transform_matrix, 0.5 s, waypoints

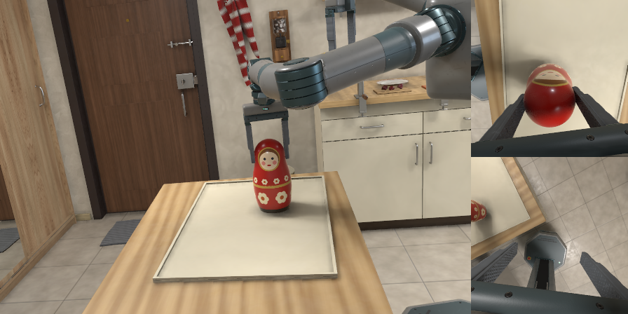R 444 14 1310, 0 0 -100, 0 -100 0, 128. L 474 440 1038, 0 0 -100, 72 69 -1, 92. Base. Camera -366 1520 1461, 64 -71 -29, -76 -64 -11
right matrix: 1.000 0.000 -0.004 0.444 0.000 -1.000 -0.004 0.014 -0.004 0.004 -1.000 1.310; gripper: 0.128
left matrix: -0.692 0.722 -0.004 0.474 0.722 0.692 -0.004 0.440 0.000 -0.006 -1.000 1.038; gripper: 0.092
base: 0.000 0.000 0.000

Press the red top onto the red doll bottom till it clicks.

right matrix: 1.000 0.000 -0.001 0.443 0.000 -1.000 -0.001 0.012 -0.001 0.001 -1.000 1.311
left matrix: -0.688 0.726 -0.001 0.474 0.726 0.688 -0.003 0.440 -0.001 -0.003 -1.000 1.044; gripper: 0.082
